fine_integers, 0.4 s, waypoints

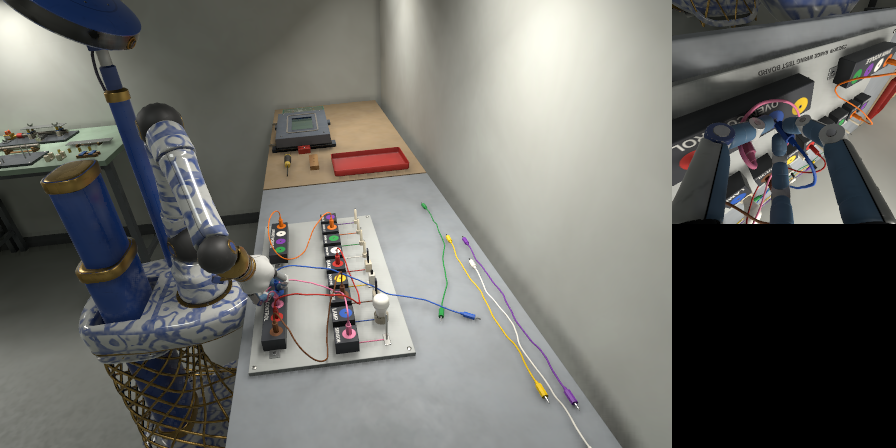R 289 -155 74, 31 53 -79, 51 60 61, 14, tips 0 -22 147, 11 0 144, -11 0 144. Base. Camera 412 -934 702, 4 85 -52, 99 -9 -7
28891,-15548,7367,9366,27034,9655,1366,0,-2213,14655,1094,40,14403,-1140,-12,14399,0,0,0

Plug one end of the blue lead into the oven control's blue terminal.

28898,-15518,6983,9384,27037,9664,1318,0,-2418,14715,-957,-268,13311,894,-349,13295,7,6,1
